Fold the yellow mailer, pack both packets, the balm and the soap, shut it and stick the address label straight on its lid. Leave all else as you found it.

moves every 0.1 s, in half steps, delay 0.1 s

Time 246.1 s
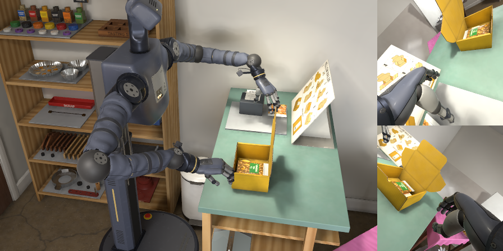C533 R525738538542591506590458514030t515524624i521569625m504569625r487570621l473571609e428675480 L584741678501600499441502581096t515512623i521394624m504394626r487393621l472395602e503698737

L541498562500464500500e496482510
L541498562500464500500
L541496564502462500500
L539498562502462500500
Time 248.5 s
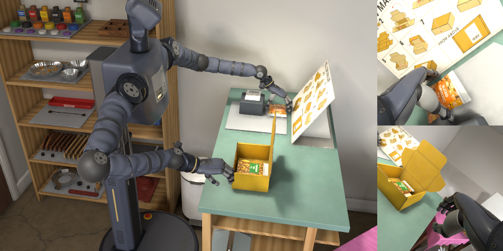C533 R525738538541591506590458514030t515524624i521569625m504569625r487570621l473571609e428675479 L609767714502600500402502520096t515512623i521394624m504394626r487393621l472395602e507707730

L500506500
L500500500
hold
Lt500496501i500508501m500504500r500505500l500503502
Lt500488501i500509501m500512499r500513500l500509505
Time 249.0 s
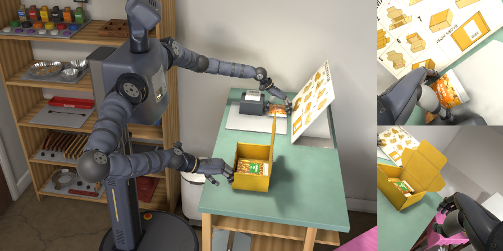C533 R525738538542591506590458514030t515524624i521569625m504569625r487570621l473571609e428675479 L609769714502600500402502520096t515512623i521394624m504394626r487393621l472395602e507708729

Lm500511500
Lt500496501i500501500m500505500r500505500l500504502
Lt500494502i500504501m500500501l500503502
Lt500488502i500507501m500503500r500502500
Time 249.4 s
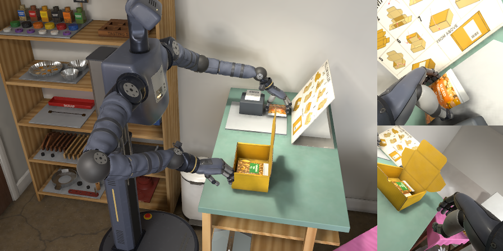C533 R525738538542591506590458514030t515524624i521569625m504569625r487570621l473571609e428675479 L609769714502600500402502520092t515508623i521401625m504401625r487403621l472404606e507708729

L500502500t500481503i500509502m500504500
Lt500480503
Li500509501m500504500r500503501
hold
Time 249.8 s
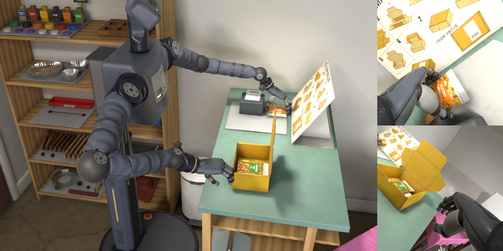C533 R525738538542591506590458514030t515524624i521569625m504569625r487570621l473571609e428675479 L609769714502600500402502520091t515507624i521402625m504401625r487403621l472406607e507708729

Li500510501m500505500
Lr501502500
hold
L500500500
L500490500
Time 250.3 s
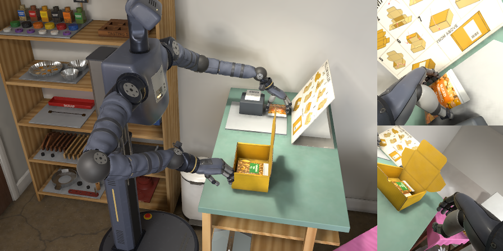C533 R525738538542591506590458514030t515524624i521569625m504569625r487570621l473571609e428675479 L609769714502600500402502520090t515507624i521402625m504402625r488403621l472406607e507708729

L500474500
L502440500
L500412500t499482502r500503501
L498400500
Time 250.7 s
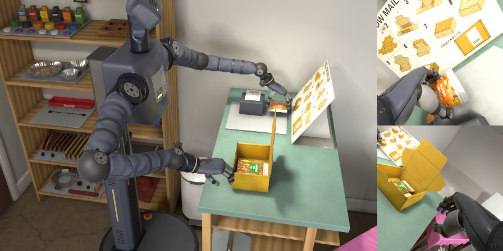C533 R525738538541591506590458514030t515524624i521569625m504569625r487570621l473571609e428675479 L609760714502600500402502520090t515507624i521402625m504401625r488403621l472406607e507705731

L496406494500504500500
L483420473498514500500r500501500
L468440453498524502500
L459468438500532502500
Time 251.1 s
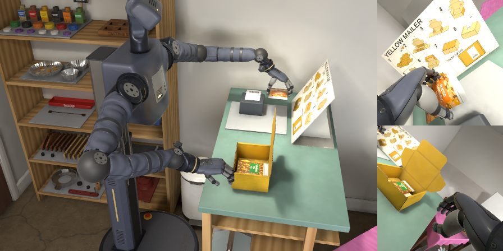C533 R525738538542591506590458514030t515524624i521569625m504569625r487570621l473571609e428675480 L608743711503600500403503524090t515507624i521402625m504401625r488403622l472406607e506697736

L453492430500536500500
L451504426500538500500
L453506428500538500500
L453506428498538502500
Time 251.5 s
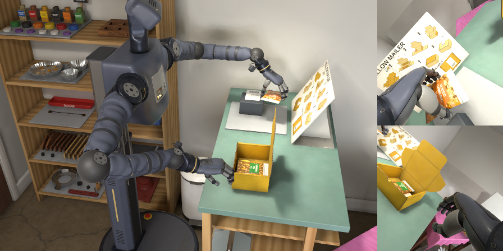C533 R525738538541591506590458514030t515524624i521569625m504569625r487570621l473571609e428675479 L596739695502600500414502551090t515507624i521402625m504401625r488403621l472406607e503694739

L453506428498536502500
L451506426500536500500
L451504426500538500500
L453504428498538500500
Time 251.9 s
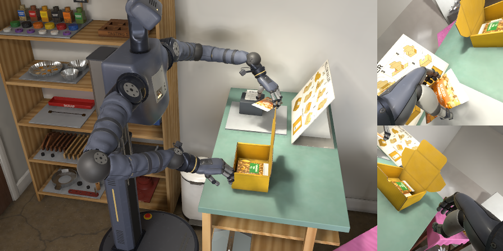C533 R525738538541591506590458514030t515524624i521569625m504569625r487570621l473571609e428675479 L586740679502600499432502573090t515507624i521402625m504401625r488403621l472406607e502696739

L453504428498538502500
L451506428500538502500
L453504428500536500500t501483502r499502500
L453504428500536500500
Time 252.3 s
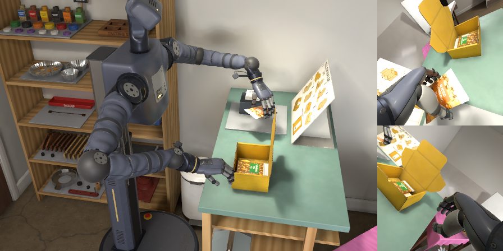C533 R525738538541591506590458514030t515524624i521569625m504569625r487570621l473571609e428675479 L576741663501600499455502589090t515507624i521402625m504401625r488403621l472406607e504700736

L453504428498536500500
L453504424498538500500
L455506422500538500500
L460506412500534500500
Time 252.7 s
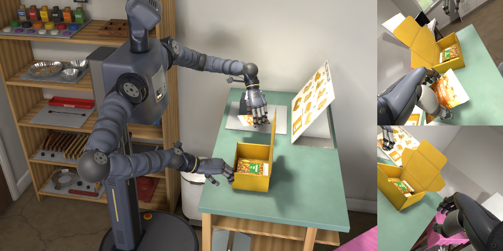C533 R525738538542591506590458514030t515524624i521569625m504569625r487570621l473571609e429675479 L565742647501600498482502598090t515507624i521402625m504401625r487403621l472406607e508706730

L466506402500532502500
L479504395500526502500
L489504391500522500500
L491504391500520500500
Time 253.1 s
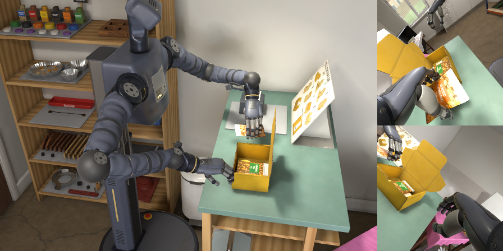C533 R525738538541591506590458514030t515524624i521569625m504569625r487570621l473571609e428675479 L559744629500600498502502600090t515507624i521402625m504401625r487403621l472406607e518714715

L493504394498518500500t499483502r500503501
L497506398498516500500
L498510404498512498500
L502516416500508498500r501501500
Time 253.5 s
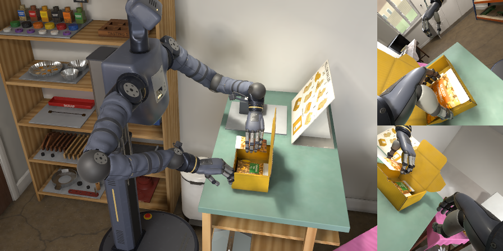C533 R525738538541591506590458514030t515524624i521569625m504569625r487570621l473571609e429675479 L558745603499600498517502598090t515507624i521402625m504401625r487404622l472406607e527718695

L507524432
L508544456
L503562476
L500564492
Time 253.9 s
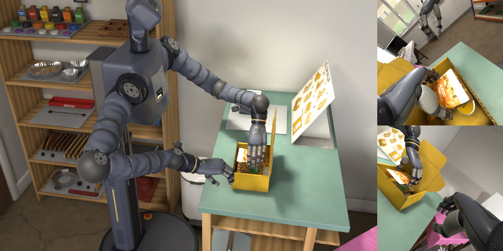C533 R525738537542591506590458514030t515524624i521569625m504569625r487570621l473571609e428675479 L559753590500600499520501598090t515507624i521402625m504401625r488403622l472406607e530720682

L500554500498500500500
L500532502
hold
L500500500
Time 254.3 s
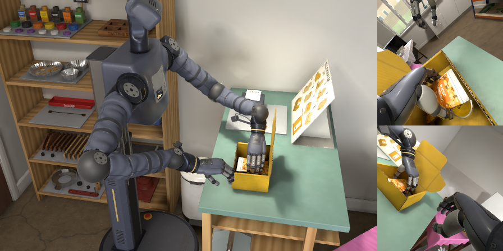C533 R525738538542591506590458514030t515524624i521569625m504569625r487570621l473571609e429675479 L559762589500600498520502598090t515507624i521402625m504401625r488403621l472406607e527723680

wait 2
Lt500487502i499507501m500504500r500501500
Lt500496501i500502500m500501500
Lt500501500i500499500m500499500r500499500l500499500
Lt500502500i500498500m500498500r500498500
Lt500503500i500497500m500496500r500496500l500497499
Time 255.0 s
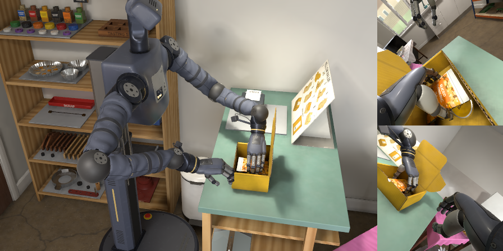C533 R525738538542591506590458514030t515524624i521569625m504569625r487570621l473571609e428675479 L559762589500600498520502598093t515508624i521401625m504401625r488403621l472405607e527724680

Lt500503499i500497500m500495500r500495500l500496498
Lt500503499i500495499m500495500r500494500l500491495
Li500496499r500494500
Lm500498500
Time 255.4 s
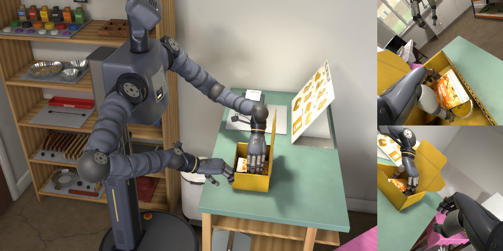C533 R525738538541591506590458514030t515524624i521569625m504569625r487570621l473571609e428675479 L559762589500600498520502598096t515512623i521397625m504395625r487397621l472402606e527724680

Li500499500
hold
hold
Lt500499500
hold
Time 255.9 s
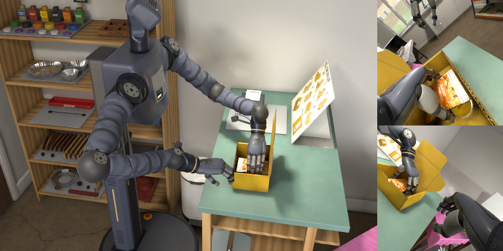C533 R525738538542591506590458514030t515524624i521569625m504569625r487570621l473571609e428675479 L559762589500600498520502598096t515512623i521394624m504394625r487393621l473398604e527724680

hold
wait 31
R500496500 L500496500
R500482500e500482500 L500482500e502480500
R500466500e500466500 L500466500e500462500
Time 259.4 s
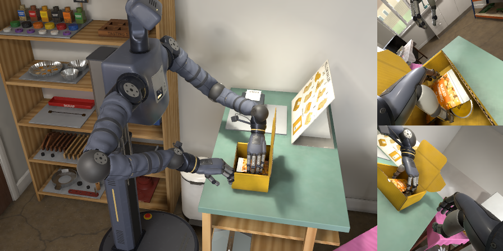C533 R525738538541591506590458514030t515524624i521569625m504569625r487570621l473571609e428675479 L559762589500600498520502598096t515512623i521394624m504394625r487393621l472397603e527723680

R500460502e502458500 L500460500e500456500
R498466502e502464500 L498466502e498464500
R500476500e500476500 L500478502e500478500
hold
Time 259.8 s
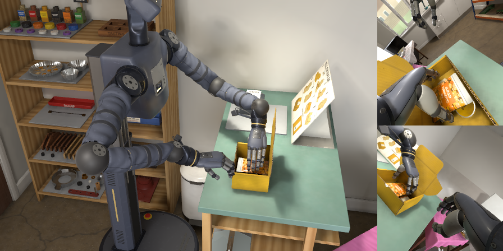C533 R525730538542591506590458514030t515524624i521569625m504569625r487570621l473571609e429667480 L559754589500600498520502598096t515512623i521394624m504394625r487393621l472397603e527715680

hold
hold
hold
hold
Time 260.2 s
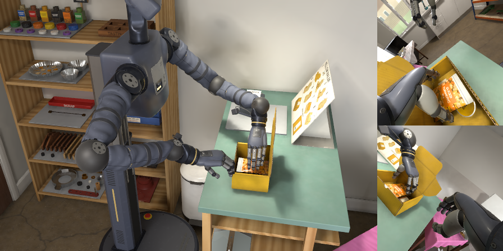C533 R525729538541591506590458514030t515524624i521569625m504569625r487570621l473571609e429666479 L559753590500600498520502598096t515512623i521394624m504394625r487393621l472397603e527714681

hold
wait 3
Re496506502
hold
Re488516503
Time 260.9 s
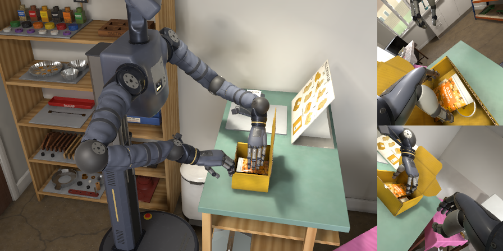C533 R525729538541591506590458514030t515524624i521569625m504569625r487570621l473571609e428667480 L559753590500600498520502598096t515512623i521394624m504394625r487393621l472397603e527714681

hold
Re488518505
Re488522507
hold
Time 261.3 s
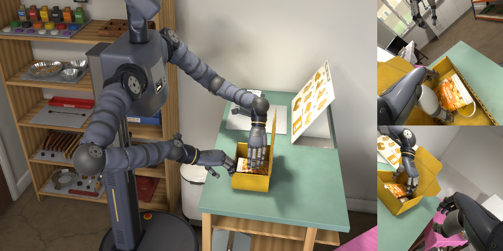C533 R525729538541591506590458514030t515524624i521569625m504569625r487570621l473571609e426670480 L559753590500600498520502598096t515512623i521394624m504394625r487393621l472397603e527714681

Re488518505
Re484526509
Re481530511
Re481530511
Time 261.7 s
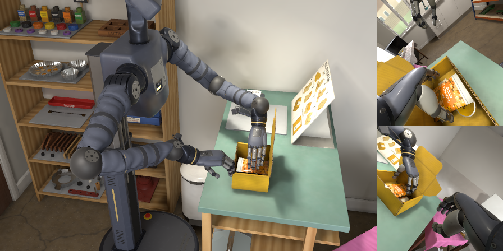C533 R525729538541591507590458514030t515524624i521569625m504569625r487570621l473571609e423674482 L559753590500600498520502598096t515512623i521394624m504394625r487393621l472397603e527714681

Re479536515
Re477542519
Re477546523
Re477548525
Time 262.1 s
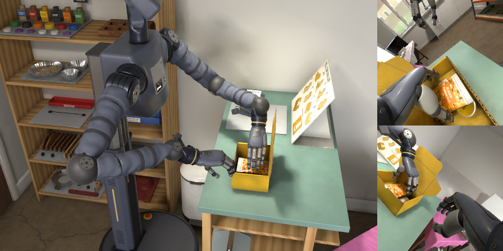C533 R525729538541591507590458514030t515524624i521569625m504569625r487570621l473571609e418682485 L559753590500600498520502598096t515512623i521394624m504394625r487393621l472397603e527714681

Re477552529
Re476556535
Re478560541
Re480562547 L500500500
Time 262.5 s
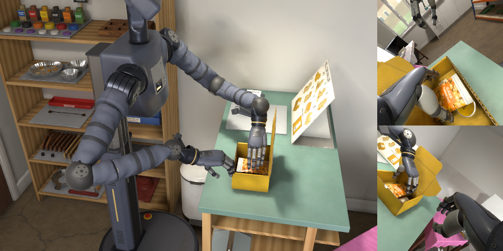C533 R525729538541591507590458514030t515524624i521569625m504569625r487570621l473571609e413693491 L559753589500600498520502598096t515512623i521394624m504394625r487393621l472397603e527714681

Re482564551
Re485566557
Re489566564
Re495566570
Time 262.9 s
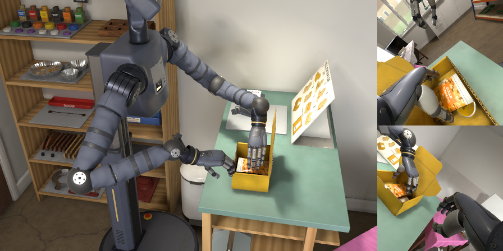C533 R525729537542591507590458514030t515524624i521569625m504569625r487570621l473571609e409707502 L559753589500600498520502598096t515512623i521394624m504394625r487393621l472397603e527715681

Re497550556
hold
hold
hold
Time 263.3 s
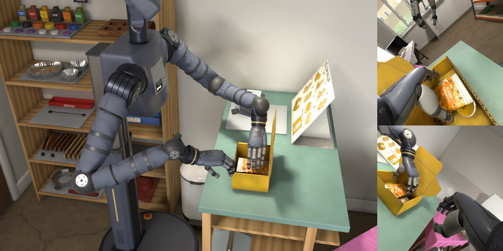C533 R525729538542591506590458514030t515524624i521569625m504569625r487570621l473571609e409717513 L559753590500600498520502598096t515512623i521394624m504394625r487393621l472397603e527714681

hold
hold
hold
hold
R526482507514502507500i500499500r500497500l500497500 L497470524t500488502i500510501m500506500r500506500l500505503
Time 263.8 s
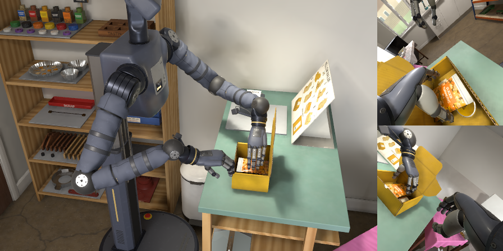C533 R525729538542591506590458514030t515524624i521569625m504569625r487570621l473571609e409716513 L559753590500600498520502598096t515512623i521394624m504394625r487393621l472397603e527714681

R549466512530504511500t501510498i500496499m500498499 L494444552502500500500t500482502i500516501m500512500r500512500l500510505
R561458517533504514500t500503500i500497500m500497500l500498500 L498454582t500483501i500514501m500512500r500512500l500510505
R561458517533502514500t501510498i500496499m500498500 L503482602t500488500i500512500m500512500r500512500l500510504
R559458517533504514500t501519494i500490498m500495499 L503494612t500488500i500512500m500512500r500512500l500511502
